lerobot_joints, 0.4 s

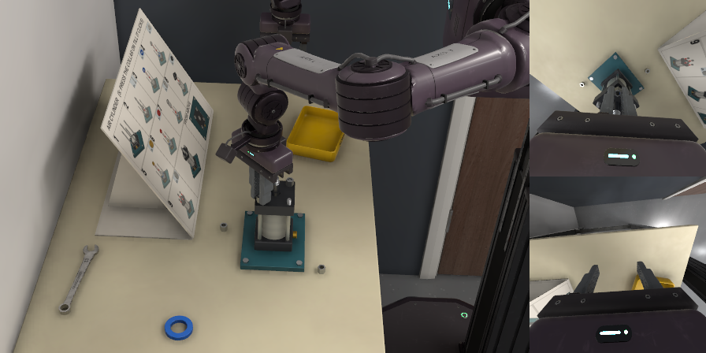R joints 98 62 -124 103 -63 -2 -140, 435 -328 946, 0 0 -100, -100 0 0, 69. L joints 97 42 -112 103 -72 1 15, 464 184 997, 0 0 -100, 70 -71 0, 12. Torso joints 849. Base. Camera 424 1305 1995, 2 -76 -65, -100 -4 2
{"right_j1.pos": 98.1, "right_j2.pos": 61.8, "right_j3.pos": -123.8, "right_j4.pos": 103.5, "right_j5.pos": -62.8, "right_j6.pos": -2.4, "right_j7.pos": -140.2, "right_grip.pos": 63, "left_j1.pos": 96.9, "left_j2.pos": 41.7, "left_j3.pos": -111.9, "left_j4.pos": 103.2, "left_j5.pos": -71.8, "left_j6.pos": 0.8, "left_j7.pos": 15.3, "left_grip.pos": 11, "t1.pos": 849.5, "forward.pos": 0.0, "left.pos": 0.0, "turn_left.pos": 0.0}

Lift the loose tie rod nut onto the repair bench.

{"right_j1.pos": 98.0, "right_j2.pos": 61.7, "right_j3.pos": -123.9, "right_j4.pos": 103.4, "right_j5.pos": -62.6, "right_j6.pos": -2.6, "right_j7.pos": -140.2, "right_grip.pos": 63, "left_j1.pos": 96.3, "left_j2.pos": 41.9, "left_j3.pos": -111.2, "left_j4.pos": 103.1, "left_j5.pos": -72.2, "left_j6.pos": 0.5, "left_j7.pos": 67.4, "left_grip.pos": 0, "t1.pos": 851.5, "forward.pos": -0.1, "left.pos": -0.1, "turn_left.pos": 0.0}
